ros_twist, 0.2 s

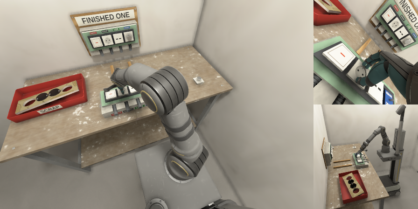R 535 161 95, 1 1 -100, 100 0 1, 37, tips 13 14 104, 20 64 105, 5 64 105. Base. Camera 3 133 643, 54 -19 -82, -34 -94 0

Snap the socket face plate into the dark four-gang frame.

twist: {linear: {x: 0.000, y: 0.000, z: 0.000}, angular: {x: 0.00, y: 0.00, z: 0.00}}
gripper: {position: 0.039}
thumb: {thumb_x: 0.000, thumb_y: 0.000, thumb_z: 0.000}
index: {index_x: 0.005, index_y: 0.006, index_z: -0.003}
middle: {middle_x: -0.001, middle_y: 0.005, middle_z: 0.005}
cmd_vel: {linear: {x: 0.000, y: 0.000}, angular: {z: 0.00}}
